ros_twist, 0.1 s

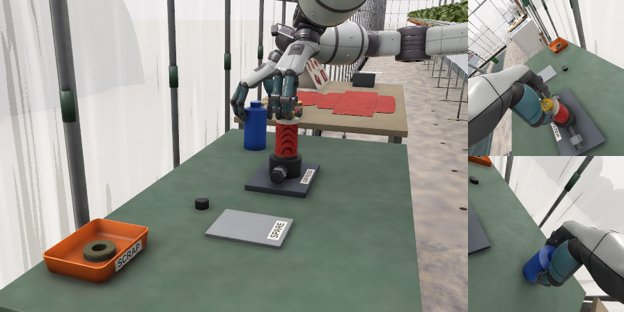R 908 -189 871, 0 0 -100, 87 50 -1, 63, tips 21 15 153, 30 98 154, 5 100 154. L 761 57 945, 0 -1 -100, -9 -100 1, 39, tips 21 -28 153, 33 -88 155, 9 -88 154. Base. Camera 556 1124 1171, 29 -91 -31, -95 -31 1

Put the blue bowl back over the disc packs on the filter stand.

right_twist: {linear: {x: 0.000, y: 0.000, z: 0.000}, angular: {x: 0.00, y: 0.00, z: 0.00}}
right_gripper: {position: 0.048}
right_thumb: {thumb_x: 0.000, thumb_y: 0.000, thumb_z: 0.000}
right_index: {index_x: 0.000, index_y: 0.000, index_z: 0.000}
right_middle: {middle_x: 0.000, middle_y: 0.000, middle_z: 0.000}
left_twist: {linear: {x: 0.000, y: -0.007, z: -0.003}, angular: {x: -0.05, y: 0.00, z: 1.02}}
left_gripper: {position: 0.032}
left_thumb: {thumb_x: 0.000, thumb_y: -0.030, thumb_z: 0.000}
left_index: {index_x: 0.000, index_y: 0.040, index_z: 0.000}
left_middle: {middle_x: 0.000, middle_y: 0.030, middle_z: 0.000}
cmd_vel: {linear: {x: 0.000, y: 0.000}, angular: {z: 0.00}}
